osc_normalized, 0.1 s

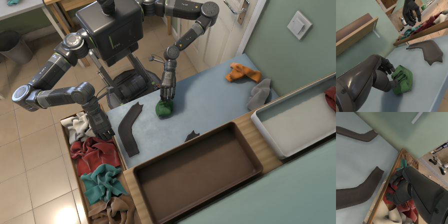R 478 -332 132, 0 0 -100, 98 -21 0, 30, tips 15 24 124, 21 69 125, 4 70 125, -12 70 121, -28 72 109. L 477 -14 69, 34 -35 -87, -61 63 -49, 24, tips 15 -27 124, 21 -66 125, 4 -66 125, -12 -67 122, -28 -69 109. Base. Camera 902 -295 1043, -33 23 -92, 62 78 -3

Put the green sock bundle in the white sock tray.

[0.000, 0.000, 0.000, 0.000, 0.000, 0.000, 0.38, 0.000, 0.000, 0.000, 0.000, 0.000, 0.000, 0.000, 0.000, 0.000, 0.000, 0.000, 0.000, 0.000, 0.000, 0.000, -0.008, 0.013, 0.029, 0.038, 0.031, -0.004, 0.50, 0.000, 0.000, 0.000, 0.000, 0.000, 0.000, 0.000, 0.000, 0.000, 0.000, 0.000, 0.000, 0.000, 0.000, 0.000, 0.000, 0.000, 0.000]
